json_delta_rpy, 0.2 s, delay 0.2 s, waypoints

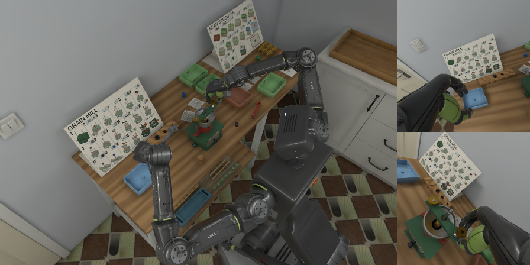R 497 -112 224, 0 0 -100, 94 35 0, 20, tips 15 30 124, 24 66 125, 6 64 125, -10 43 56, -22 42 51. L 441 316 318, 4 -26 -97, -99 -17 0, 33, tips 15 -23 125, 24 -71 126, 6 -70 125, -10 -40 66, -21 -39 60. Base. Camera -94 633 1287, 40 -43 -81, -74 -67 -1

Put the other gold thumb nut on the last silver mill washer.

{"right": {"position": {"x": -0.1, "y": 1.3, "z": -3.8}, "rotation": {"roll": -0.2, "pitch": 0.4, "yaw": -0.7}, "grip": 0.05, "thumb": {"thumb_x": 2.1, "thumb_y": 18.0, "thumb_z": -6.0}, "index": {"index_x": -1.9, "index_y": -10.4, "index_z": -3.4}, "middle": {"middle_x": -0.4, "middle_y": -8.9, "middle_z": -3.4}, "ring": {"ring_x": -0.4, "ring_y": -0.8, "ring_z": 0.9}, "little": {"little_x": 0.4, "little_y": -0.1, "little_z": 0.2}}, "left": {"position": {"x": 0.1, "y": 0.2, "z": -0.1}, "rotation": {"roll": 0.2, "pitch": 0.1, "yaw": 0.0}, "thumb": {"thumb_x": -0.4, "thumb_y": 0.3, "thumb_z": 0.3}, "index": {"index_x": 0.4, "index_y": 0.9, "index_z": -0.6}, "middle": {"middle_x": 0.0, "middle_y": -0.3, "middle_z": 0.6}, "ring": {"ring_x": -0.1, "ring_y": -1.0, "ring_z": -0.6}, "little": {"little_x": 0.2, "little_y": 0.0, "little_z": 0.0}}, "base": {"forward": -0.1, "left": -0.1, "turn_left": 0.0}}
